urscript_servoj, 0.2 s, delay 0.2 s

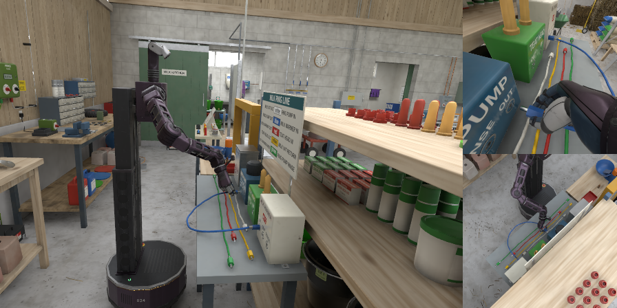R joints 31 58 -60 86 22 -62 152, 494 -394 909, 53 18 -83, -7 -96 -26, 13, tips 12 26 104, 20 51 105, 5 53 105, -9 36 47, -18 35 43. Torso joints 837. Base. Camera 296 -1679 1431, 13 96 -24, 99 -12 6
servoj([0.5375, 1.0074, -1.0538, 1.5067, 0.3920, -1.0889, 2.6585])
rq_move(214)
set_thumb([0.012, 0.026, 0.104])
set_index([0.020, 0.051, 0.105])
set_middle([0.005, 0.053, 0.105])
set_ring([-0.009, 0.036, 0.047])
set_little([-0.018, 0.035, 0.043])
set_torso([0.837])
set_base([0.000, 0.000, 0.0000])

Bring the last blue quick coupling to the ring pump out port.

servoj([0.5502, 0.9898, -1.0500, 1.4754, 0.3988, -1.0822, 2.6382])
rq_move(254)
set_thumb([0.014, 0.042, 0.099])
set_index([0.018, 0.042, 0.102])
set_middle([0.005, 0.045, 0.102])
